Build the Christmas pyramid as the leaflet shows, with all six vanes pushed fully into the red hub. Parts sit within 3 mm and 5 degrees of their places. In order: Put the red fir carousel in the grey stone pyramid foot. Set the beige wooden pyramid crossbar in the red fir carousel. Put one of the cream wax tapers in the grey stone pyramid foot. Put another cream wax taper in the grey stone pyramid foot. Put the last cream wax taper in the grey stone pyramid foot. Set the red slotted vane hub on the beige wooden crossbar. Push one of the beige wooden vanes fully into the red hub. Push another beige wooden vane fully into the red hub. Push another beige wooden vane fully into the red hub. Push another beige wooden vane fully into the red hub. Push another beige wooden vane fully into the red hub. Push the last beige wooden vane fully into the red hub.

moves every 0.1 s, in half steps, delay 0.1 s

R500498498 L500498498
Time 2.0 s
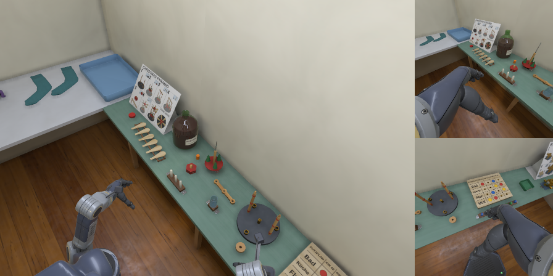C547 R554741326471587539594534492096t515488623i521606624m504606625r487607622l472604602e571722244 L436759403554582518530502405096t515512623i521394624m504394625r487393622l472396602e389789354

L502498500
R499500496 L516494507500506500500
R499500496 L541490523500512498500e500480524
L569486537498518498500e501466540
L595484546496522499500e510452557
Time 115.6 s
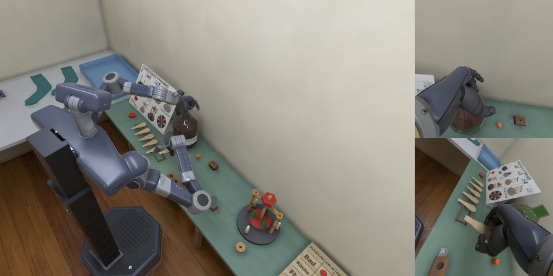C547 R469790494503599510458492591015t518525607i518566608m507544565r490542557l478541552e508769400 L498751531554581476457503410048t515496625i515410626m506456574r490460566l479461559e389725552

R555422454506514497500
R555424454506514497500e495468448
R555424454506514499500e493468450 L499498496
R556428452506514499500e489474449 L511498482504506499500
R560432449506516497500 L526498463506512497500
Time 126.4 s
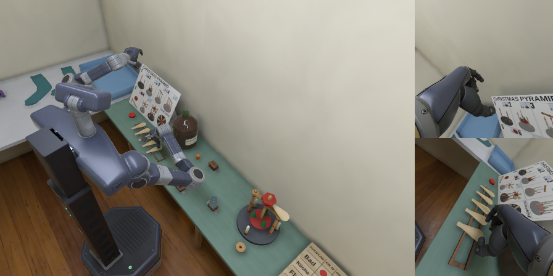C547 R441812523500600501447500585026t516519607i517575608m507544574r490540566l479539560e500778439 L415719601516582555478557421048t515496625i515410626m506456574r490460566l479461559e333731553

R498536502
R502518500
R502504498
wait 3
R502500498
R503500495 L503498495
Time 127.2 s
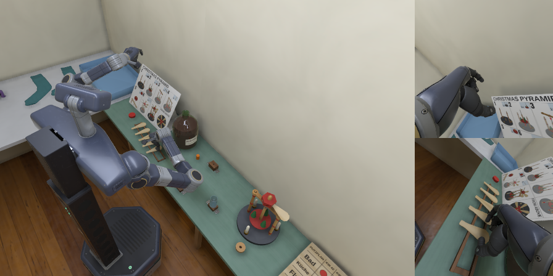C547 R441817523500600501447499585026t516519607i517575608m507544574r490540566l479539560e499781438 L415719601516582555478557421048t515496625i515410626m506456574r490460566l479461559e333731553

R503500495 L505498493
hold
hold
hold
R500512498
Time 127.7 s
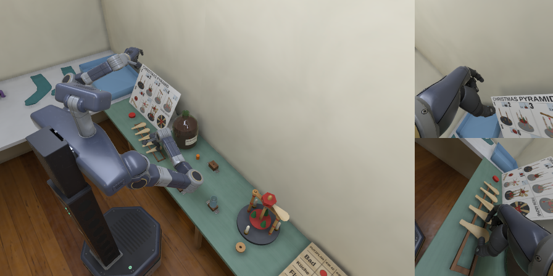C547 R441818523500600501447499585026t516519607i517575608m507544574r490540566l479539560e499781438 L416719601516582555478557421048t515496625i515410626m506456574r490460566l479461559e333731553

R500524498
R502526498
R499524496
R500520498
R500516498
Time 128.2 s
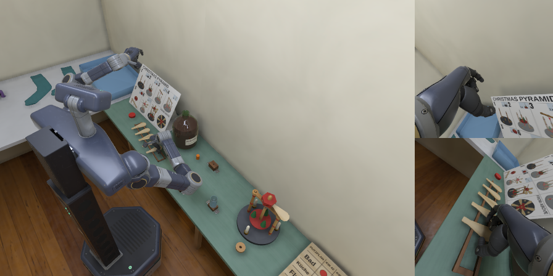C547 R441824523499600501447499585026t516519607i517575608m507544574r490540566l479539560e498784436 L416719601516582555478557421048t515496625i515410626m506456574r490460566l479461559e333731553

R500510498
hold
hold
hold
Rt501504500i500495500
hold
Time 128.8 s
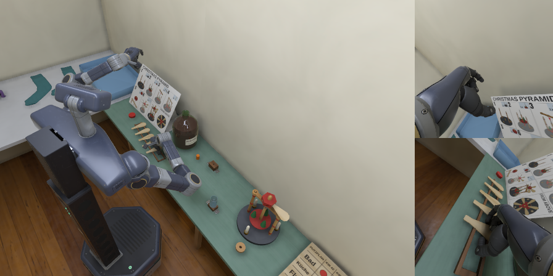C547 R441826523500600501447499585025t516520607i517574608m507544574r490540566l479539560e497785436 L416719601516582555478557421048t515496625i515410626m506456574r490460566l479461559e333731553

Ri500495500
Ri500495500
Rt500501500i501495500
Rt500503500i500495500
Rt500503500i500495500
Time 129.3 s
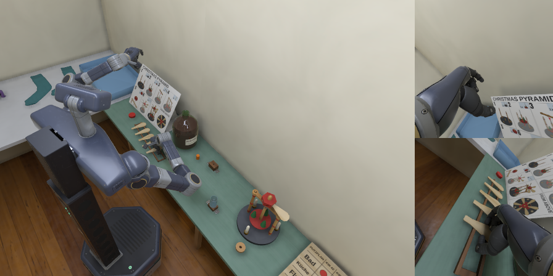C547 R441826523500600501447499585016t517524607i517566608m507544574r490540566l479539560e497785436 L416719601516582555478557421048t515496625i515410626m506456574r490460566l479461559e333731553

Rt500500499i500499499
Rt500502498i501497498m500500498r500501498l500500498
Rt500503498m500500497r500500497l501500497
Rt500504499i500496499m500500497
Ri500496499m500500497r500500497l501501497
R500494498m500500497r500500497
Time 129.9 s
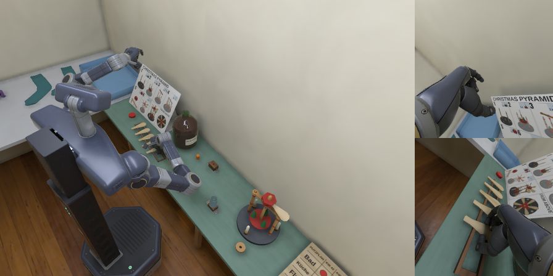C547 R441826523500600501447499585015t517525606i517566608m507544571r491540564l479539557e497785436 L416719601516582555478557421048t515496625i515410626m506456574r490460566l479461559e333731553

R500486498m500500497l500500498
R500478498m500500497r500500497l500500498
R499472496e509484506
R499474496i501495498m500500497l500501498e509484506
R500480498m500501498r499501498
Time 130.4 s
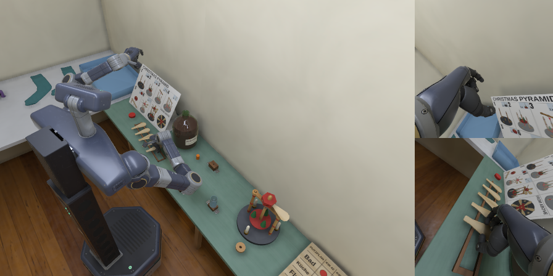C547 R441821523500600501447499585015t517526607i517567608m507544567r491540559l479540553e499782437 L416719601516582555478557421048t515496625i515410626m506456574r490460566l479461559e333731553

R500488498
hold
Rr500502499l500501500
hold
hold
R512484486502506500500
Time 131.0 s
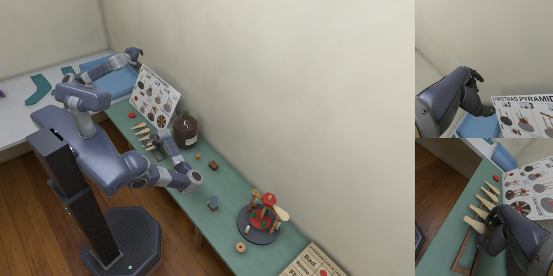C547 R441819523500600501447499585015t517526607i517567608m507545565r490542557l478541552e499781437 L416719601516582555478557421048t515496625i515410626m506456574r490460566l479461559e333731553

R524466473504512497500 L501500496
R535448459505518495500 L511504480500504500500
R546436447505522493500 L524510461498508500500
R550430440505526493500e524480449 L536518441496512499500e517502505
R550430440505526495500e524476449 L550524426493516497500e524502508
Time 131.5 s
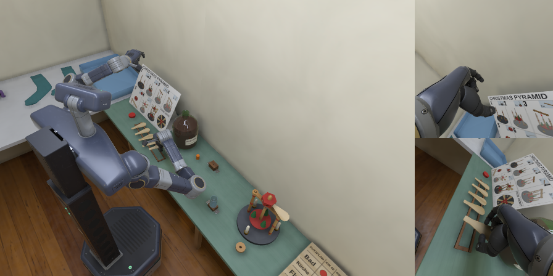C547 R451804512505600506463497593015t517526607i517567608m507545565r490543557l478541552e504779426 L421722593519583553474556421048t515496625i515410626m506456574r490460566l479461559e335732554

R550430440505526495500 L553526420493516497500e530502511
R550428440505528493500 L555528417493516497500
R551428442505528493500 L553528418494518499500
R551428442505526493500 L553528420494518499500e544502510
R550430440505526493500 L553528420493518497500e544504510
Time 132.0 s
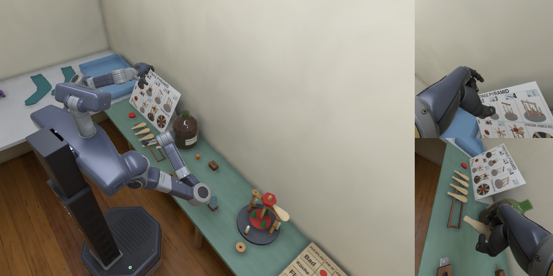C547 R466785496512599510488492599015t517526607i517567608m507545565r490543557l478541552e508772412 L436730571529585544463552423048t515496625i515410626m506456574r490460566l479461559e345732557

R552432438505528493500 L553528418491518497500e552504509
R556438435505530493500 L553528418491518497500e554506509
R557446433505530493500 L553528418493518497500e558506506
R561454430505532493500 L553528420493518497500e563504501
R564460428506534491500 L553528420493518497500e565504499
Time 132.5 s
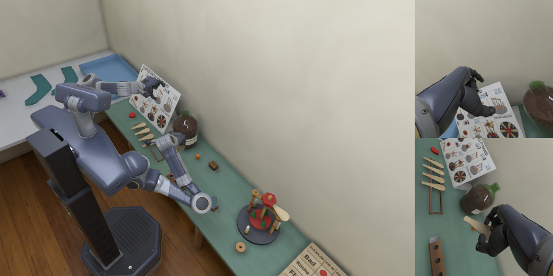C547 R482769478521597511516486598015t517526607i517567608m507545565r490543557l478541552e509765396 L452738549538587533451548427048t515496625i515410626m506456574r490460566l479461559e361733558

R564470428506534491500 L553528420493518497500e564504497
R564478426507534493500 L553528420493518497500
R566486425507534493500 L551528420493518497500
R566494427506534491500 L551528420493518497500e567512486
R564498428506536491500 L553528420493518497500e566508482
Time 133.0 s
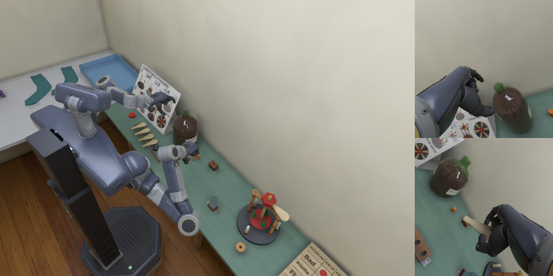C547 R501764458532594509545477586015t517526607i517567608m507545565r490543557l478541552e496772376 L467746526544587520440545434048t515496625i515410626m506456574r490460566l479461559e380735556

R564498428506536491500 L553528422493518497500e565510478
R564498428506534491500e432538461 L551528422493518497500e563516477
R564498428506534491500e439542474 L551528422493518497500e560518473
R564498428508536490500e451558509 L551528420493518497500e560518469
R564498428508536490500e464570539 L551528420493518497500e555518468
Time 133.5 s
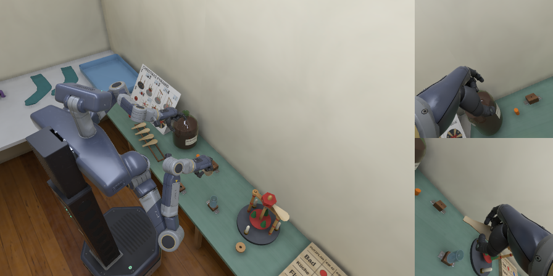C547 R521764438542591504568466565015t517526607i517566608m507545565r490543557l478541552e478785369 L483754503548587507431543442048t515496625i515410626m506456574r490460566l479461559e398739549

R564498428506534491500e473568555 L551528422493518497500e553520466
R565498430506534491500e482556558 L551530422493518497500e551520465
R565500430506536491500e487544551 L551528422493518495500e548520461
R564500428506536491500e488530539 L551528422493516495500e544522460
R564498428506536491500 L551528422491516497500e542522460
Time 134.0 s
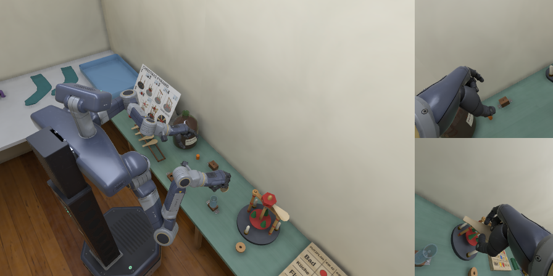C547 R540764417548588495583457536015t517526607i517566608m507545565r490543557l478541552e473798382 L498763481550586494423541451048t515496625i515410626m506456574r490460566l479461559e412744538

R565496430506536491500 L551528422493518497500e539522457
R565496432508536488500 L551528422493518497500e537520455
R567496431508534488500 L551528422493518495500e534518453
R567498431506534491500 L553528422493518495500e534520449
R567496431506536491500 L553526422493518495500e533518445
